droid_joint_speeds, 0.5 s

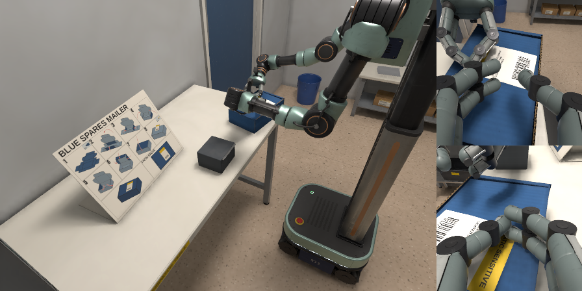R joints 29 -4 46 64 -89 -16, 518 22 97, -12 92 -37, 99 14 1, 0, tips 0 -6 144, 12 3 146, -12 2 144. L joints 6 8 89 71 -92 5, 453 82 139, 0 -88 -47, -100 0 -1, 18, tips 0 18 146, 12 -17 146, -12 -17 147. Torso joints 810. Base. Camera 21 1043 750, 44 -63 -64, -85 -53 -6

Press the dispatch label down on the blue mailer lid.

[-0.01, 0.00, 0.02, 0.00, -0.01, 0.01, 1.00, 0.000, 0.000, 0.000, 0.000, 0.000, 0.000, 0.000, 0.000, 0.000, 0.03, 0.02, -0.29, 0.00, 0.06, -0.24, 0.86, 0.000, 0.000, 0.000, 0.000, 0.000, 0.000, 0.000, 0.000, 0.000, 0.000, 0.000, 0.000, 0.000]
